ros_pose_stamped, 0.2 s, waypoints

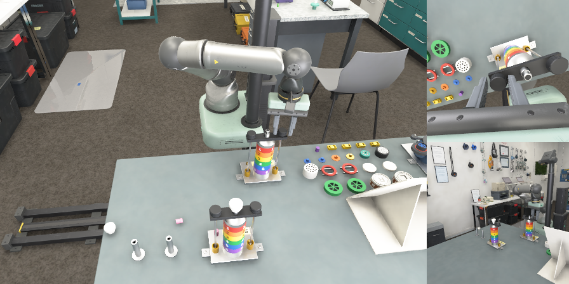R -92 444 200, 0 0 -100, 98 -22 0, 34. Camera 188 1133 789, -7 -74 -66, -100 10 0
pose: {position: {x: -0.0916, y: 0.4436, z: 0.2003}, orientation: {x: 0.780, y: 0.625, z: 0.000, w: 0.001}}
gripper: {position: 0.0345}

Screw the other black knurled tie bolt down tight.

pose: {position: {x: -0.0912, y: 0.4437, z: 0.2002}, orientation: {x: 0.765, y: 0.645, z: 0.001, w: 0.001}}
